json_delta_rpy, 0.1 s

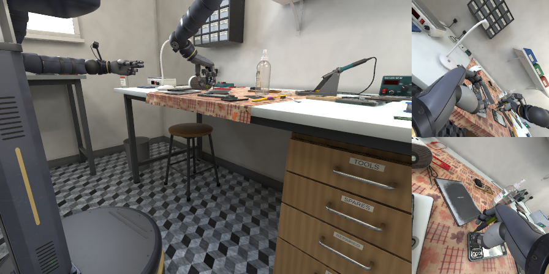R 590 -104 816, 17 -6 -98, 87 -46 18, 23, tips 15 28 124, 24 66 125, 6 65 126, -10 40 66, -22 39 60. L 470 230 905, 29 -96 0, -96 -29 0, 35, tips 15 -22 124, 24 -72 125, 6 -72 125, -10 -40 66, -22 -39 59. Base. Camera -222 -693 856, 77 56 -29, 59 -81 0

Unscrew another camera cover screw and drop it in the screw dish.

{"right": {"rotation": {"roll": 0.0, "pitch": -0.1, "yaw": -4.9}}}
